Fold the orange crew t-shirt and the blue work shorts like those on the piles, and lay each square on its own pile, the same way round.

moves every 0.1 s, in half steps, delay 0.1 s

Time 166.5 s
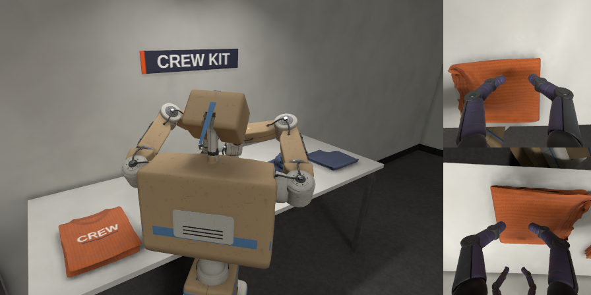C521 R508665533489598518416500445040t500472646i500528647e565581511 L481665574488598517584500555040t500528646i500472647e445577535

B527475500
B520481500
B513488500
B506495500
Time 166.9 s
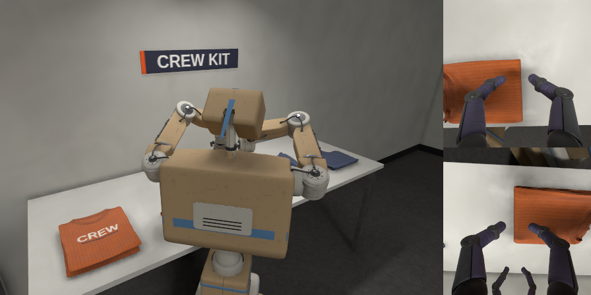C521 R521665542489598518416500445040t500472646i500528647e578581520 L494665583488598517584500555040t500528646i500472647e458577544

hold
hold
hold
hold
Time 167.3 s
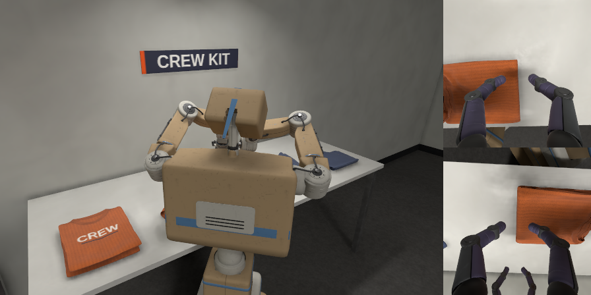C521 R522665543489598518416501445040t500472646i500528647e580581521 L495665584489598518584500555040t500528646i500472647e459577545

hold
hold
hold
R500510496498500500500 L498510496
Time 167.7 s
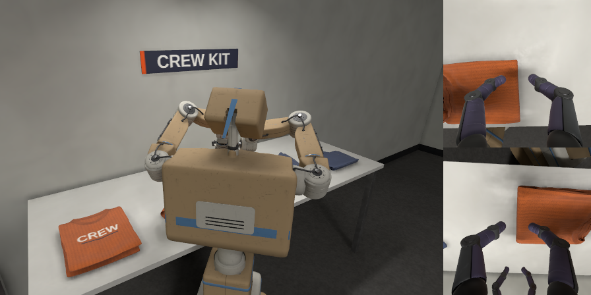C521 R522665544489598518416501445040t500472646i500528647e580581521 L495665584488598517584500555040t500528646i500472647e459577545

R500526496496500500500 L498526498498500502500
R500544496492500501500 L498544498496500504500
R500554496490500501500 L498554496494500503500
R501558494488500501500 L498558496494500503500
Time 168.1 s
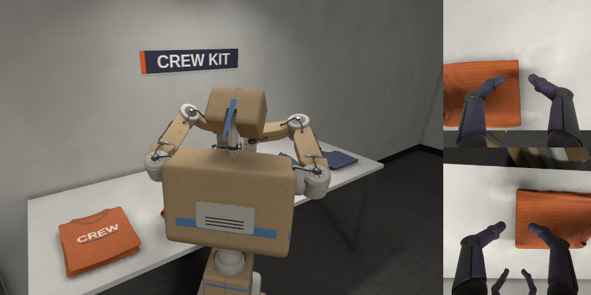C521 R522672543489598513416498445040t500472646i500528647e579585523 L495672584487598515584503555040t500528646i500472647e461581546

R499558494490500501500 L498556496496500504500
R499554492490498501500 L496552496496500504500
R501548494492498501500 L496546496496500504500
R500538496494500501500 L498538496
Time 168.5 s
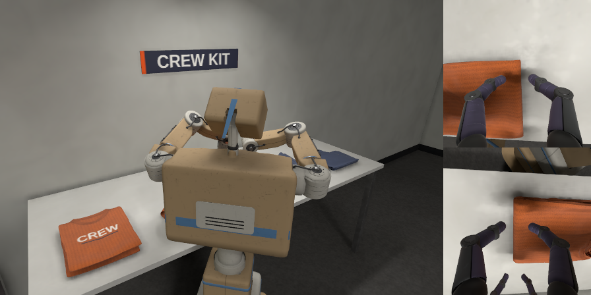C521 R522684542489599505417494445040t500472646i500528647e578594526 L494683584484598511583507555040t500528646i500472647e464589549

R500526496496500502500 L500528496498500502500
R500512496 L500512496
hold
hold
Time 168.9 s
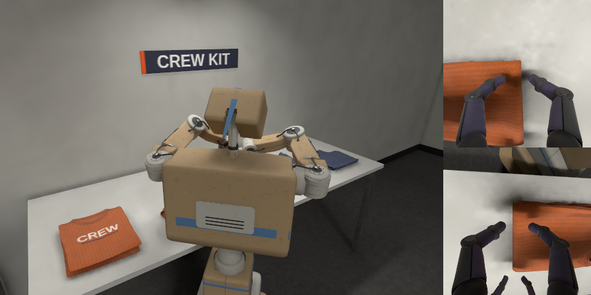C521 R522689542488599503417492445040t500472646i500528647e578599527 L494689583483598509583509555040t500528646i500472647e466594549

L498496498
hold
hold
L498498498
L498498500
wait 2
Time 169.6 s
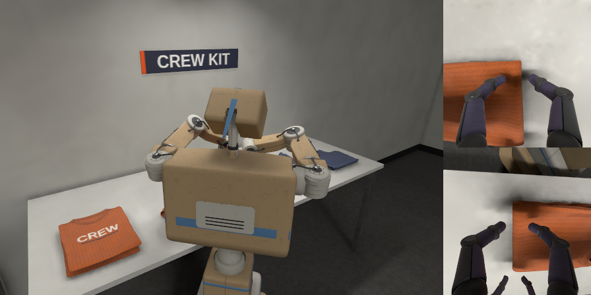C521 R522689542488599503417492445040t500472646i500528647e578599527 L494689584483598509583509555040t500528646i500472647e466594549

hold
R500504498 L498502496
R500510498 L498510496
R498518496498500502500 L498518496
R498524496 L498524496500500502500e505532505
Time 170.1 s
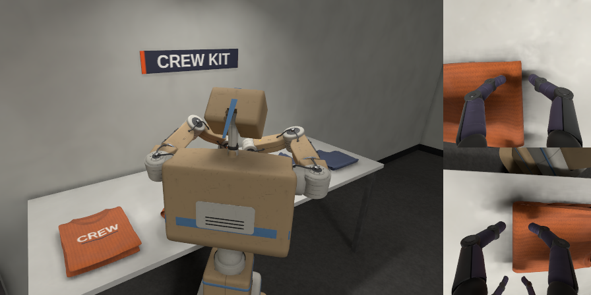C521 R522690542488599503417492445040t500472646i500528647e578600527 L494690584483598509583509555040t500528646i500472647e466595549

R500526496 L501526494
R500526496 L499526494
R500524496 L499524494
R498522496500500502500 L498520496
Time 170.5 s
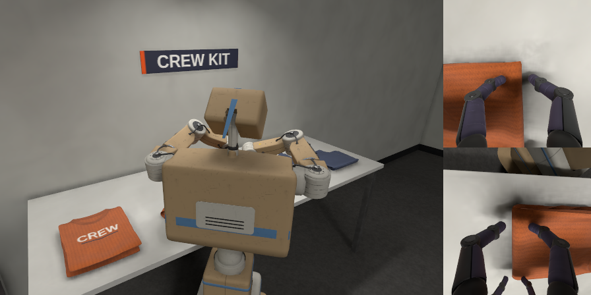C521 R521695541487599502417490445040t500472646i500528647e578604527 L494696583482598509583510555040t500528646i500472647e467600550

R498516498 L500516496500500502500
R500510498 L500510496
L500504496
L498500498
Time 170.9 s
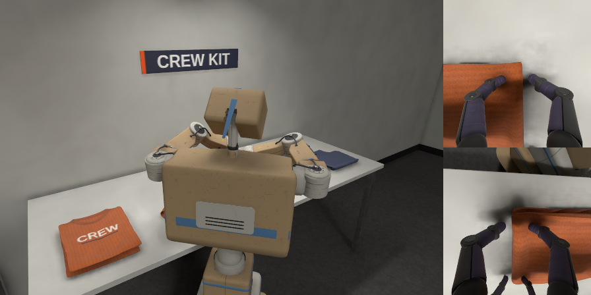C521 R521700541486599501417489445039t500472646i500528646e578607527 L494699583481598509583511555040t500528646i500472647e468603550

hold
hold
R500500498
hold
L498500498
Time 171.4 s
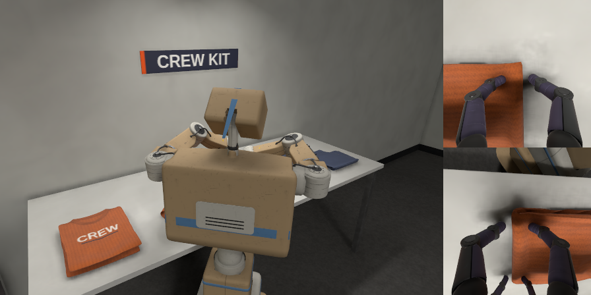C521 R521700541486599502417489445039t500472646i500528646e578607527 L494700583481598509583511555040t500528646i500472647e468603550

hold
R500500498 L498500498
R500502498 L498500498
hold
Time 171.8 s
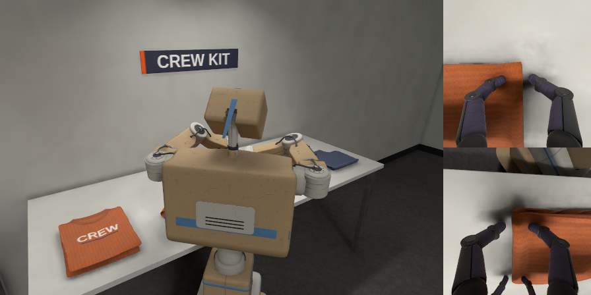C521 R521700541486599502417489445039t500472646i500528646e578607527 L494700583481598509583511555040t500528646i500472646e468603550

L498500498
Ri500501501
L500500498
Li500500501
hold
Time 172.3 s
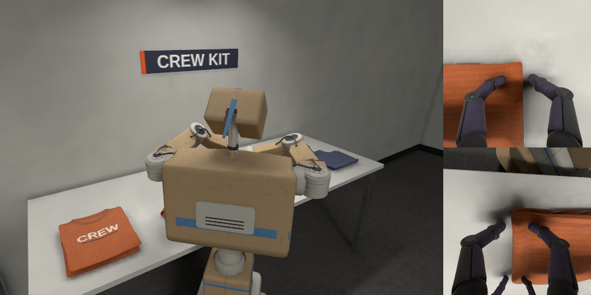C521 R521700541486599501417489445039t500472646i500528647e578607527 L494700583481598509583511555040t500528646i500472646e468603550

L498500496
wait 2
R498500498t500505500i500495500 Lt500495500i500505500
R496500496 L498500498
Rt500505500i500495500 L496500496t500495500i500505500
R496500496t500505500i500495500 L495500495t500495500i500505500
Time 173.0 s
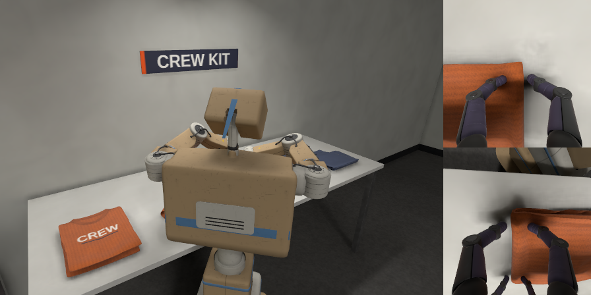C521 R521700541486599501417489445034t500475646i500525647e577607527 L494700583481598509583511555034t500525646i500474647e468603550

R496500496t500505500i500495500 L495500495t500495500i500505500
R495500495t500505500 L495500495t500495500i500505500
R495500495t500505500i500495500 L495500493t500495500i500505500
R496500496t500505500 Lt500495500i500505500
